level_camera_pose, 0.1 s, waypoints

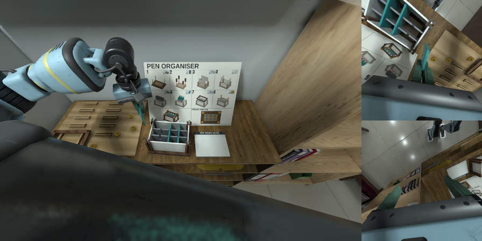R 366 182 56, 0 100 0, -97 0 26, 110. L -157 366 323, 0 100 0, -95 0 -31, 4. Base. Head 15 53. Camera 541, 0 80 60, 100 0 0
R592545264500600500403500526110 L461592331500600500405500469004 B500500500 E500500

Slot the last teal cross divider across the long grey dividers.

L471591324500600500400500490000 B500501500 E497500
